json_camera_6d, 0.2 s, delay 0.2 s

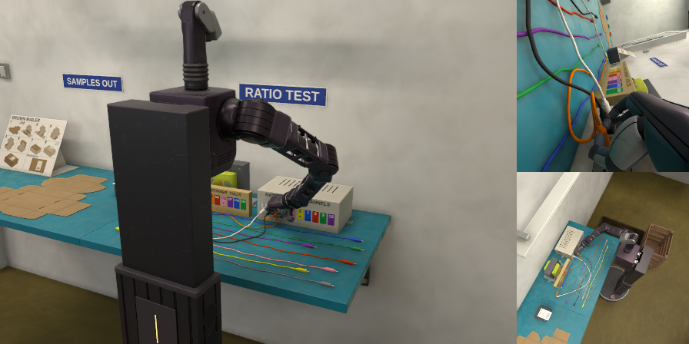R 68 165 1773, 5 60 80, -89 -34 31, 1, tips 17 31 90, 16 50 91, 6 38 53, -9 36 47, -18 35 43. Base. Camera 724, 0 -95 -30
{"arm": {"position": [0.068, 0.165, 1.773], "rotation": [-0.454, 0.725, -0.519, -0.890, -0.336, 0.310], "gripper": 0.001, "thumb": [0.017, 0.031, 0.090], "index": [0.016, 0.050, 0.091], "middle": [0.006, 0.038, 0.053], "ring": [-0.009, 0.036, 0.047], "little": [-0.018, 0.035, 0.043]}, "base": [0.000, 0.000, 0.000]}

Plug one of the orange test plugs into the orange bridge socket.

{"arm": {"position": [0.074, 0.164, 1.783], "rotation": [-0.461, 0.719, -0.521, -0.886, -0.334, 0.323], "gripper": 0.000, "thumb": [0.018, 0.055, 0.072], "index": [0.020, 0.028, 0.073], "middle": [0.006, 0.038, 0.052], "ring": [-0.009, 0.036, 0.047], "little": [-0.018, 0.035, 0.043]}, "base": [0.000, 0.000, 0.000]}
